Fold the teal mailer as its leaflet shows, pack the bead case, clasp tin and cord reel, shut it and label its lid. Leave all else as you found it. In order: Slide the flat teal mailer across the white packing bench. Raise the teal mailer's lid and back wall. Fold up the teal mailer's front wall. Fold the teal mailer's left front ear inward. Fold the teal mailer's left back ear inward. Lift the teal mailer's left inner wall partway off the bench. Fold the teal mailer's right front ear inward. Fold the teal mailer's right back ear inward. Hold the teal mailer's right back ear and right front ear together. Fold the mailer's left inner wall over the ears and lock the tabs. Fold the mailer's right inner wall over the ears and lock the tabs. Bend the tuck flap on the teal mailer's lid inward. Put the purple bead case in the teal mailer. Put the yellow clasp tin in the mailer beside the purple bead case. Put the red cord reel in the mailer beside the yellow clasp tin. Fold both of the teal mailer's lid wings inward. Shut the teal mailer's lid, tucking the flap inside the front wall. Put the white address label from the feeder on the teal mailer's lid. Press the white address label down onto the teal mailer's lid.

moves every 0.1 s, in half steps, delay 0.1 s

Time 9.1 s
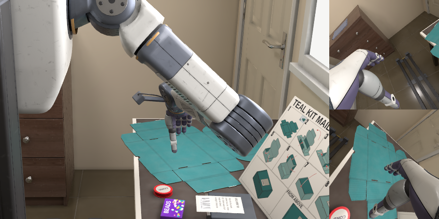C521 R509649580508599506501494600096t515488623i521606624m504606625r487607622l472604602e539598478 L423607622500600500509500400096t515512623i521394624m504394625r487393622l472396602e354573556

R405482524502496504500e404578527
R404474527502494504500e404566532
R408470525501494506500e406554535
R416466524501494506500e411544537
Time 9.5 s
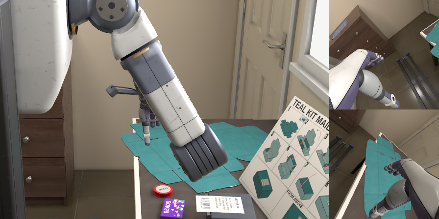C521 R489646585505600507498493600096t515488623i521606624m504606625r487607622l472604602e520615483 L423607622500600500509500400096t515512623i521394624m504394625r487393622l472396602e354573557

R422464518503494505500e418536534
R432464516502494504500e428528531
R443468515502494504500e438518528
R454474511502494504500e452512524
